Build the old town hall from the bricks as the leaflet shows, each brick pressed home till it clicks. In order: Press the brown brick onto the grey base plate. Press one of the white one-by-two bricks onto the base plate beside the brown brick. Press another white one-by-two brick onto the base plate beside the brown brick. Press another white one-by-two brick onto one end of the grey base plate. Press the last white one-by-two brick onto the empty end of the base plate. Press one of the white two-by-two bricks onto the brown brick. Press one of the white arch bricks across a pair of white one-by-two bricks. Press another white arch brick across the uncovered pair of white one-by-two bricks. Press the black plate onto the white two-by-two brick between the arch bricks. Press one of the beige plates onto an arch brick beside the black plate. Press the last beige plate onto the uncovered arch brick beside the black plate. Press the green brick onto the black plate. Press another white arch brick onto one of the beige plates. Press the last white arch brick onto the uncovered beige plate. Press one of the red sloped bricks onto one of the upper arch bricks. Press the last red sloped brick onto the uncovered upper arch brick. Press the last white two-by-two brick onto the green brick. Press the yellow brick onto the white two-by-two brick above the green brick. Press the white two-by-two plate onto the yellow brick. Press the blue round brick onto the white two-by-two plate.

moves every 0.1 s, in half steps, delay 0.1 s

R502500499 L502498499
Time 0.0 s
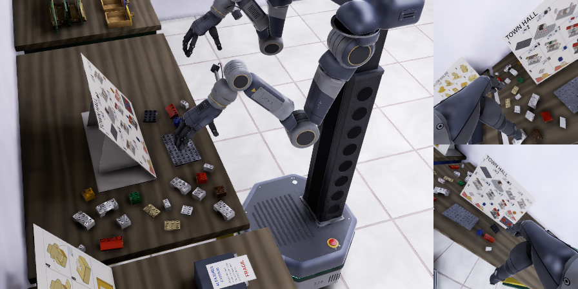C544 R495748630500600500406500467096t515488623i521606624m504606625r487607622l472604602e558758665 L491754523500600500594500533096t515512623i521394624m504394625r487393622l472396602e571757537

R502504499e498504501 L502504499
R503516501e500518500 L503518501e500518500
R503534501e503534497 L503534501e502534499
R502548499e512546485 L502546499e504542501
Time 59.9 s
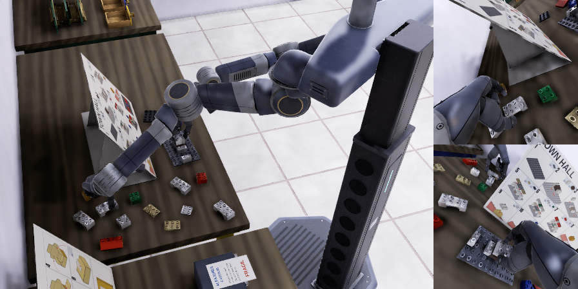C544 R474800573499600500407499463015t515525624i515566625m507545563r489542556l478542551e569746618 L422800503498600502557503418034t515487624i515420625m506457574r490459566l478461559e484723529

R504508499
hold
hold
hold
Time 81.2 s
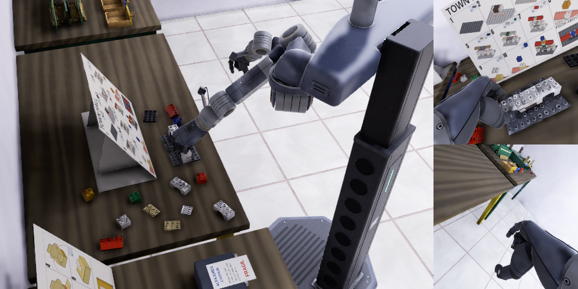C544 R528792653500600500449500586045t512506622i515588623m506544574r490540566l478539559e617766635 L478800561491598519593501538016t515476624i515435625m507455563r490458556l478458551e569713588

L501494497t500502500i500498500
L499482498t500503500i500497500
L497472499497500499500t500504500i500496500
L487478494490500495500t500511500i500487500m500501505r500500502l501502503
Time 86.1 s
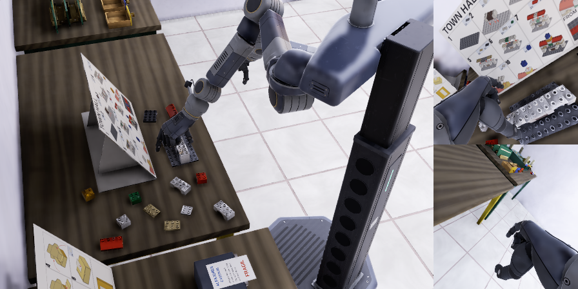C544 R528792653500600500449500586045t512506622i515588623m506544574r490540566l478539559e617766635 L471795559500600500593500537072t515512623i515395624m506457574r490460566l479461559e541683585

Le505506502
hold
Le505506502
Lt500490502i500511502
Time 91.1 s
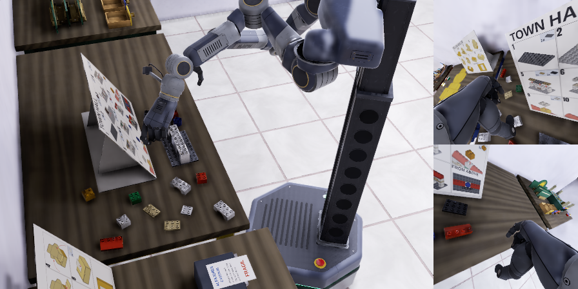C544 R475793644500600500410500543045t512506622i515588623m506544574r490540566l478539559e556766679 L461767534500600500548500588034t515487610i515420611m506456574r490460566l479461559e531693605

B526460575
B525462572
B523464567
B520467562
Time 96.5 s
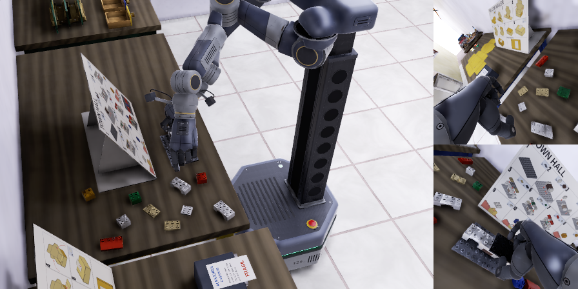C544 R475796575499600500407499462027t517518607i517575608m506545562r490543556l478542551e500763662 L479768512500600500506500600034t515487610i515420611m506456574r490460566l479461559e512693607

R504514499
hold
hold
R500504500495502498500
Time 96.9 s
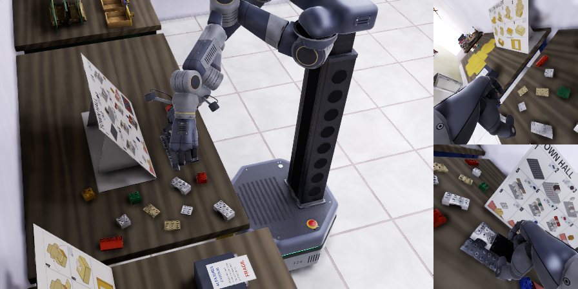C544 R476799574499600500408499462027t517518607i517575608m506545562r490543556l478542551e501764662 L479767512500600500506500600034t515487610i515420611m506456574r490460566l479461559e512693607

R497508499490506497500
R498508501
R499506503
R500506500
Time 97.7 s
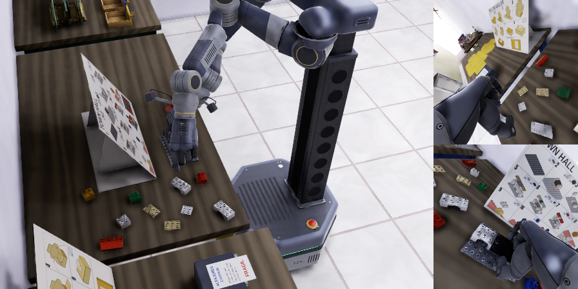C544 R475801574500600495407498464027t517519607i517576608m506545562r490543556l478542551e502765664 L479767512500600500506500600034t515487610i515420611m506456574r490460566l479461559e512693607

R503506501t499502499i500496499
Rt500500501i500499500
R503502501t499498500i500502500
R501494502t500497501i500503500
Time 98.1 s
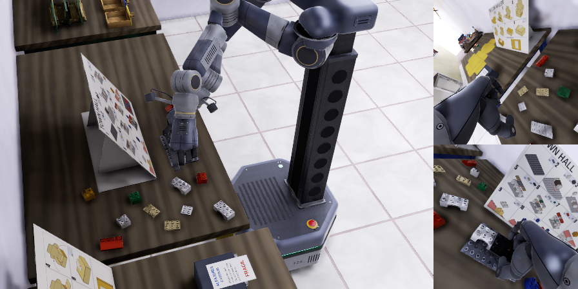C544 R475801574500600495407498464027t516518607i516576608m506545562r490543556l478542551e503765664 L479767512500600500506500600034t515487610i515420611m506456574r490460566l479461559e512693607

R503472501t499495503i499505503
R495452498t500494507i499508509m500499503r500499502l500499501
R456462480504500501500t500491513i499510517m500499507r500497503l501497503e462464471
R423484464509500501500t500490514i500507514m500499509r500499505l501498505e454450455
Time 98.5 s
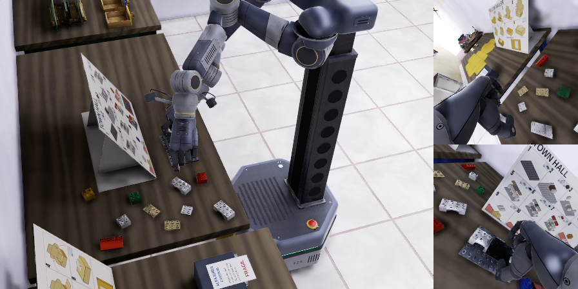C544 R471795572500600497407499464039t516511614i515586618m506544565r490542557l478541552e498762660 L479767512500600500506500600034t515487610i515420611m506456574r490460566l479461559e512693607

R441500472t502493510m500499507r500499503
R480510490t501497504i500501502m500500505r500500502l500500502
R502526499500500500500t499500501r500501504l500500502
R505538502t498499500m500501502r500501504
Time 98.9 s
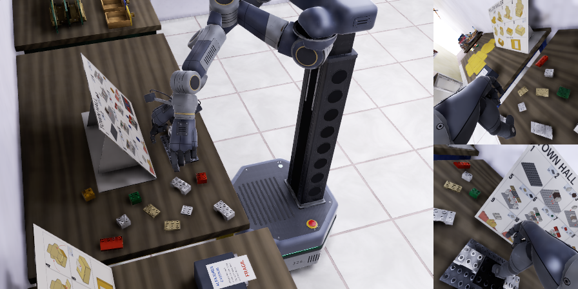C544 R463796568500600500407500464047t516504624i515590626m506543573r490541561l478539556e495758656 L479768512500600500506500600034t515487610i515420611m506456574r490460566l479461559e512693607

R506540504
R504542505t501498501m500500501r500500502l500500502
R504544505t500498501r500499501
R506538506
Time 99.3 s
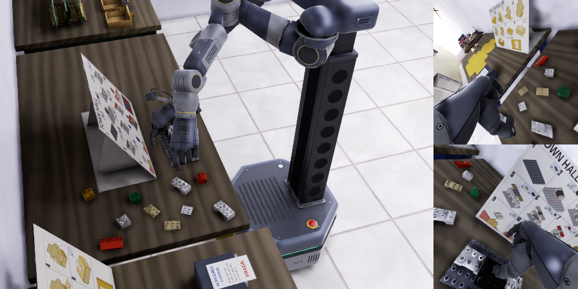C544 R463798568502600499407502464049t515503624i515590626m506544574r490542565l478539558e496758655 L479767512500600500506500600034t515487610i515420611m506456574r490460566l479461559e512694607

R509508507l501500501
R509474507t500499501r500499501
R505450502e488488502
R504446501t499500500
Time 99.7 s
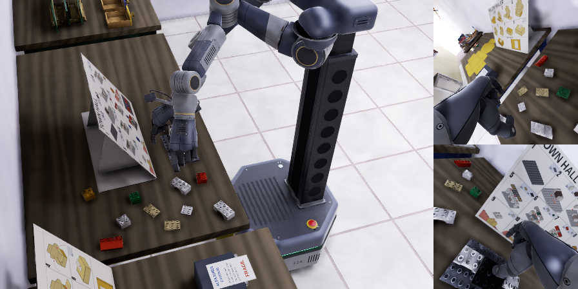C544 R463793568501600500407501464050t515502625i515590626m506544574r490540566l479539559e494757655 L478768512500600500506500600034t515487610i515420611m506456574r490460566l479461559e512694607

R505466502t500501500
R503488501
hold
hold
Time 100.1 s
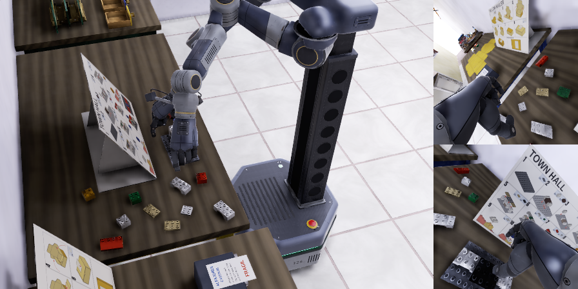C544 R464789569500600500407500464049t515503625i515590626m506544574r490540566l479539559e493755655 L479767512500600500506500600034t515487610i515420611m506456574r490460566l479461559e512693607

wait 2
Ri500501500
Rt500496500i500505500
Rt500491500i500510500
Rt500487499i500513498
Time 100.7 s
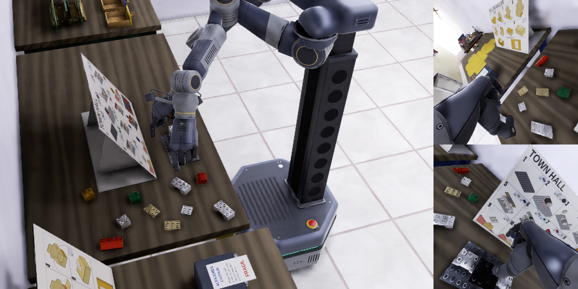C544 R464789569500600500407500464055t515499625i515596626m506544574r490540566l479539559e493755655 L479767512500600500506500600034t515487610i515420611m506456574r490460566l479461559e512693607

Rt500489498i500510498
hold
Rt500497499
hold
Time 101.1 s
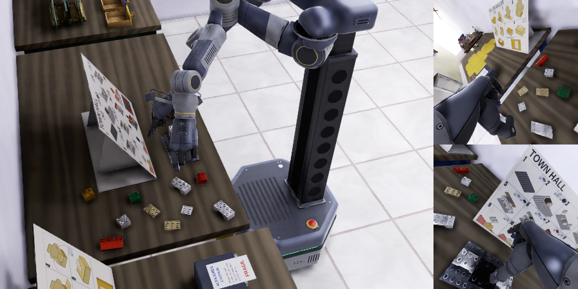C544 R464789569500600500407500464071t515488623i515605624m506544574r490540566l479539559e493755655 L479767512500600500506500600034t515487610i515420611m506456574r490460566l479461559e512693607

hold
R500496506t500506502i500498501
R497494514500498500500t500516502i500489502 L502500499
R492490526500496500500t500516501i500489501 L501506496
R490486538500494500500i500487501 L498518490
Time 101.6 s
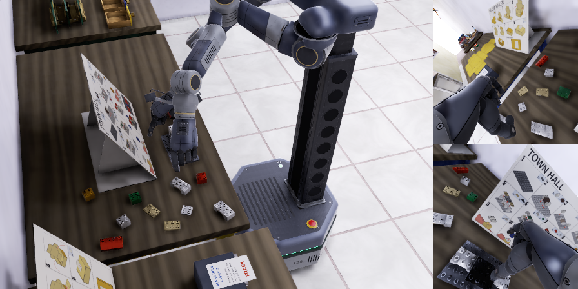C544 R462787572500600500407500463054t515501625i515596626m506544574r490540566l479539559e493756658 L478768511500600500506500600034t515487610i515420611m506456574r490460566l479461559e512694606

R487482552500494500500t500507499i500489500 L496536478500498500500
R483478564500492500500t500505500i500488500e499508556 L494552466500496500500
R477472576500490500500t500503500i500497500e501506568 L492572454500494500500
R472466589500488500500t500508500i500498500m500500499r500500499e507506574 L489588445500494500500
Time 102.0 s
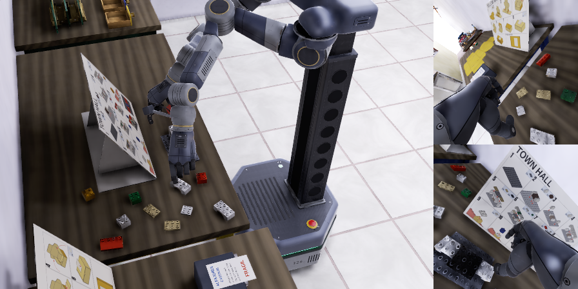C544 R458783585500600500410500457040t515508624i515583626m506544574r490540566l479539559e494758670 L477780504500600500503500600034t515487610i515420611m506456574r490460566l479461559e507702598

R470462600500486500500t500503500i500497500m501500500r499500500e513506578 L489594440500494500500
R468462605500486500500t500499500i500501500m500500501r499500500e516502579 L489592440498494501500
R469462603502486499500t500503500i500495500m500500499r500500499 L491576450499494503500
R471464596502486499500t500501500i500498500m499500500r501500500 L493560462501496502500
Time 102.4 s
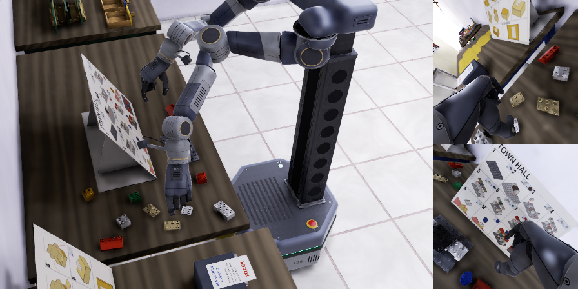C544 R451775607500600500415500448038t515511624i515583626m506543574r490540566l479539559e497759687 L474799492500600500498500600034t515487610i515420611m506456574r490460566l479461559e504717584

R474470582500488500500t500504500i500495500m500500499 L495540474500498500500
R480474569500492500500t500499500i500499500m500500501 L498524484498498501500
R484478555500494500500t500499500i500501500
R488484543502494499500t500499500
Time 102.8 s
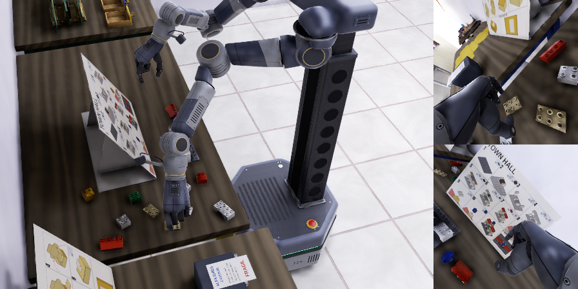C544 R446769623500600499418499442034t515512624i515580626m506543574r491540566l479539559e500758696 L473806488500600500497500600034t515487610i515420611m506456574r490460566l479461559e504723579

R493490528502496499500e499490520 L502498499
R495494517
R498496507
hold
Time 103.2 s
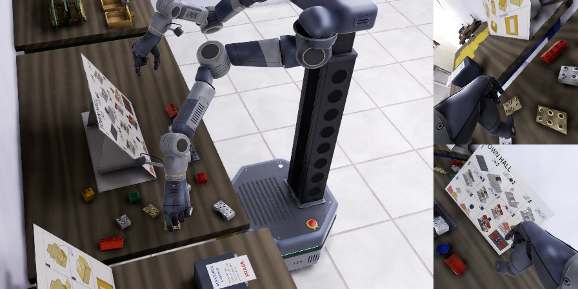C544 R444767627500600500420500441035t515512624i515581626m506544575r491540566l479539559e500757699 L473806488500600500497500600034t515487610i515420611m506456574r490460566l479461559e504723579

hold
L504510501t501496496i501504496
L504522501t501495496
L504532499i501504497
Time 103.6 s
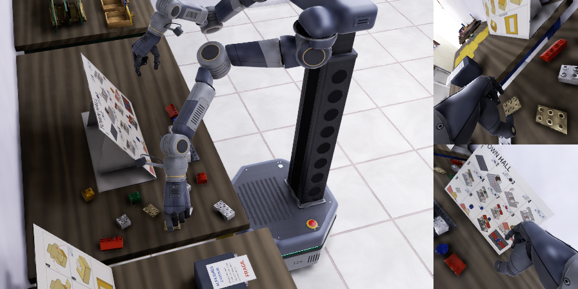C544 R444767627500600500420500441035t515512624i515581626m506544575r491540566l479539559e500757699 L473808488500600500497500600029t516484607i516423608m506456574r490460566l479461559e505724578

L502534499t500495499i500504499
L502524499t500495500i500505500
R503500501 L502512499i500505500
L503504501t501497500i501505500
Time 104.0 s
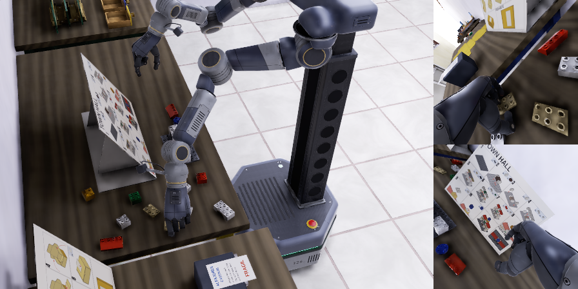C544 R444767627500600500420500441035t515512624i515581626m506544575r491540566l479539559e500757699 L473814488500600500497500600022t516479607i517428607m506456574r490460566l479461559e506728577

Li501505500
Li501505500
Lt500497500i500505500
Lt500496500i500502500
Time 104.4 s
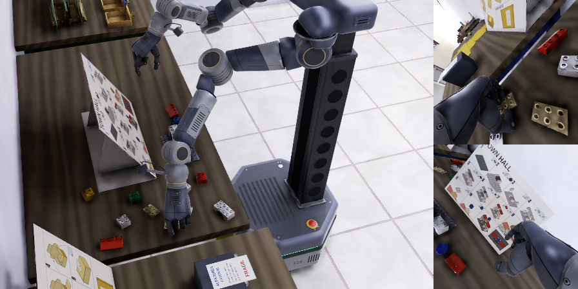C544 R444768627500600500420500441035t515512624i515581626m506544575r491540566l479539559e501757699 L473814488500600500497500600017t517477607i517434608m506456574r490460566l479461559e506729577

Lt500499499m500500499
L502500499t500497498i500503498m500500497r500500497l500500498
Li500504498l501500497
Lt501496499i501506498m500500497r500500497
Lm500500497r500500497l501499497
Lt500497499i501506498m500500497r500500497
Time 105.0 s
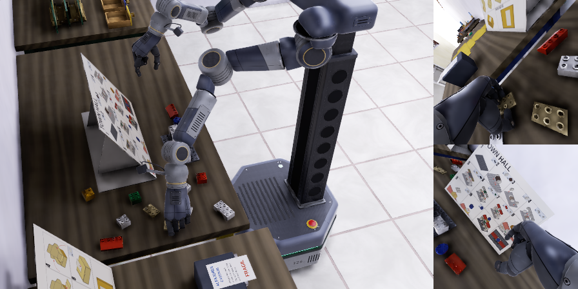C544 R444768627500600500420500441035t515512624i515581626m506544575r491540566l479539559e501757699 L473814488500600500497500600016t517475606i517433608m506456571r490460563l479461557e506729577

Lm500500497l500500498e508522504
Lm500500497r500500497l500500498e516540509
Le520548508
Lm500500497r500499497l500499498e521546505
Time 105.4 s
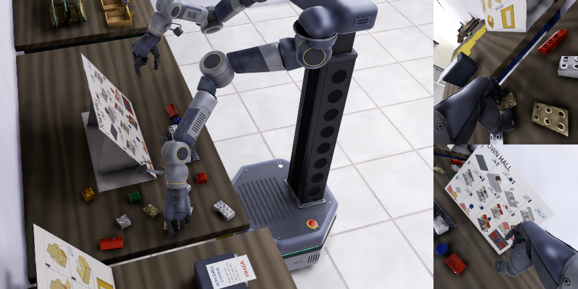C544 R444768627500600500420500441035t515512624i515581626m506544575r491540566l479539559e501757699 L473814487500600500497500600016t517475607i517433608m506456567r490460560l479460554e509735579

Le524548502
Lm500500497r500499498l500499498e527550499
L502500499e528548494
Le526544491
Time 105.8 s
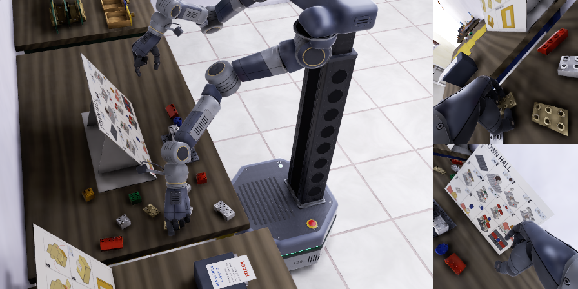C544 R444767627500600500420500441035t515512624i515581626m506544575r491540566l479539559e501757699 L473814488500600500497500600016t517475607i517433608m506456564r490459557l478459552e514745579

Lm500499499r499499499l500499499e528542488
Le529542485
Le530540483
Le530536478
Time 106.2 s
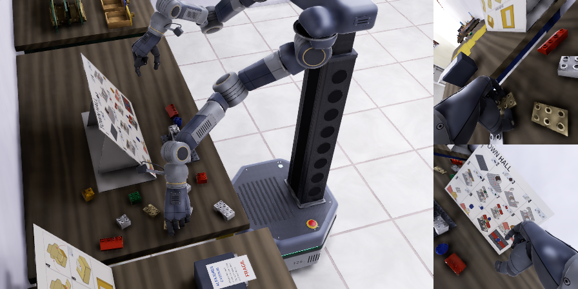C544 R444768627500600500420500441035t515512624i515581626m506544575r491540566l479539559e501757699 L473814488500600500497500600016t517475607i517433608m506455563r490458556l478458551e521754577

Le530534477
Le529530475
Le528528473
L502496499e522520477
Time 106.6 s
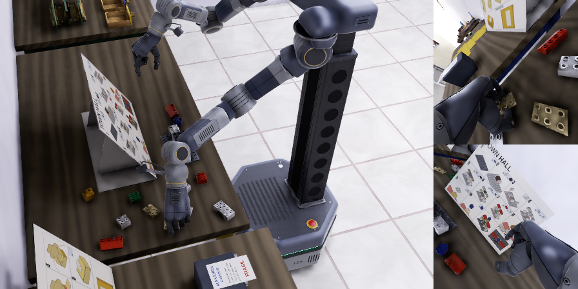C544 R444767627500600500420500441035t515512624i515581626m506544575r491540566l479539559e501757699 L473814488500600500497500600016t517475607i517433608m506455563r490458556l478458551e527761572

L503488501e509508488
L501474504
L500454513500504500500
L500442530500512500500
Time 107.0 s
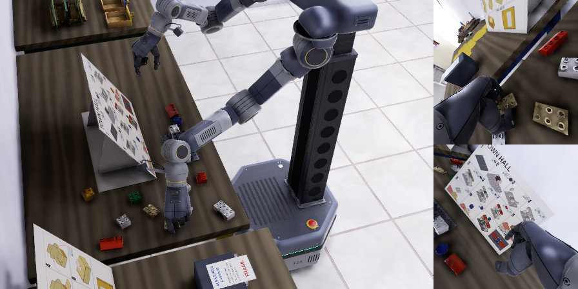C544 R444768627500600500420500441035t515512624i515581626m506544575r491540566l479539559e501757699 L473810488500600500497500600016t517475607i517433608m506455563r490458556l478458551e529762572

L497444563500522500500
L496454591500532500500
L497468610500540500500
L497480620502544499500
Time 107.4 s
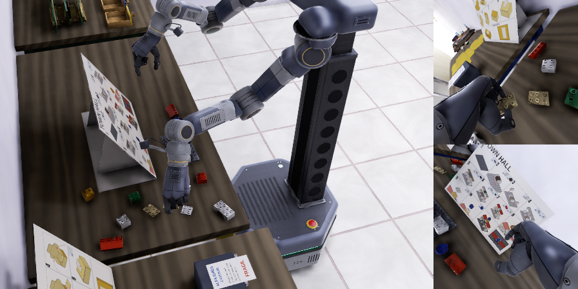C544 R444768627500600500420500441035t515512624i515581626m506544575r491540566l479539559e501757699 L472799504500600499516501599016t517475607i517433608m506455563r490458556l478458551e537767582

L496490625502544499500
L494494625502544499500
L494494625502544499500
L493494624500544500500
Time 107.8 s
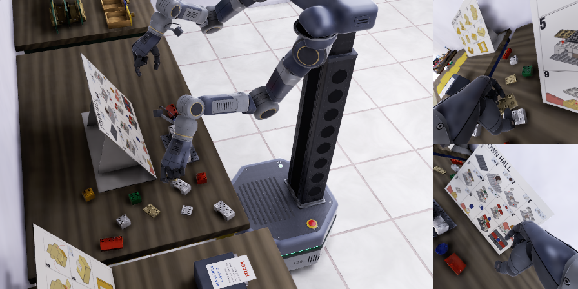C544 R444768627500600500420500441035t515512624i515581626m506544575r491540566l479539559e501757699 L471797531500600500548500588016t517475607i517433608m506455563r490458556l478458551e551773587

L496496625500546500500
L496496625502546499500
L495494623502544499500
L495494621502542499500
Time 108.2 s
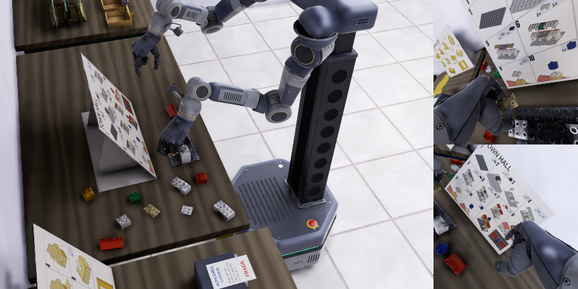C544 R444767627500600500420500441035t515512624i515581626m506544575r491540566l479539559e501757699 L469796558500600499575500566016t517475607i517433608m506455563r490458556l478458551e561776587

L495496617502542499500
L496500601502538499500
L498508577502530499500
L501516551503522501500
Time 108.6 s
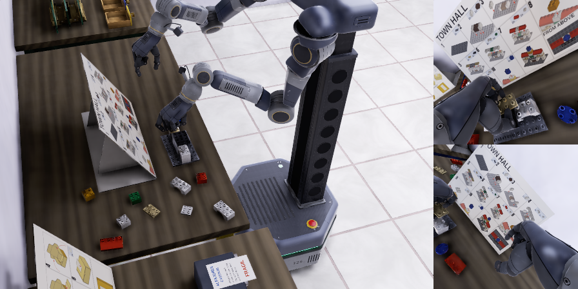C544 R444768627500600500420500441035t515512624i515581626m506544575r491540566l479539559e501757699 L468795582501600500591500541016t517475607i517433608m506455563r490458556l478458551e563777588

L505520519
L506516498
L504508494500500500500
Lt498497498i501507497r500499500
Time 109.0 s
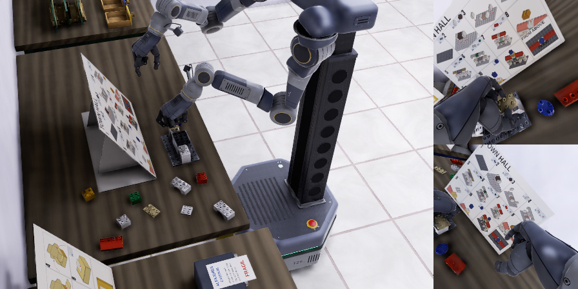C544 R444768627500600500420500441035t515512624i515581626m506544575r491540566l479539559e501757699 L468799586500600500594500535016t517475607i517433608m506455563r490458556l478458551e565777586

hold
hold
L503500497509500501500
L505502496515500501500
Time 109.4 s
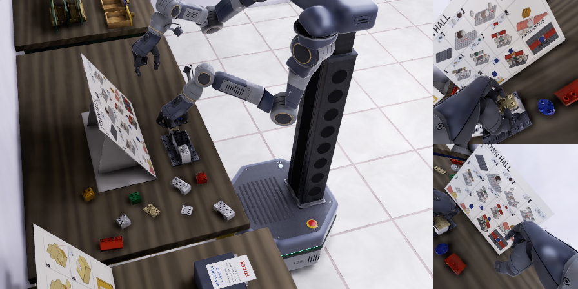C544 R444768627500600500420500441035t515512624i515581626m506544575r491540566l479539559e501757699 L468799586500600501594499535016t516475607i517433608m506455563r490457556l478458551e565778586

L505502496518500502500
L505500496518498502500
L505502496
L503502497503500501500
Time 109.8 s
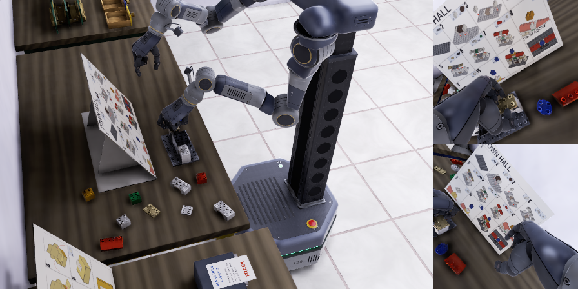C544 R444768627500600500420500441035t515512624i515581626m506544575r491540566l479539559e501757699 L469800586499599513594496535016t516475607i517433608m506455563r490457556l478458551e567778584

L501504497
L503504497
hold
L502500499
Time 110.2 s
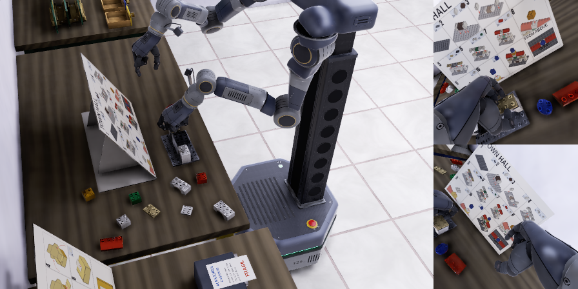C544 R444768627500600500420500441035t515512624i515581626m506544575r491540566l479539559e501757699 L469801586499599514594496535016t516475607i517433608m506455563r490457556l478458551e567778583

L502502499
L502506499
hold
hold
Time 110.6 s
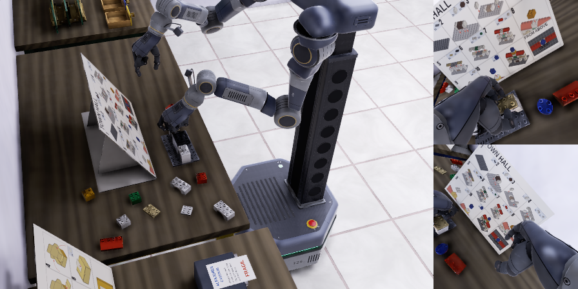C544 R444767627500600500420500441035t515512624i515581626m506544575r491540566l479539559e501757699 L469801586499599514594497535016t516475607i517433608m506455563r490457556l478458551e568778583

L504498499
L504494499
L502494499500496500500
L502498499501492502500
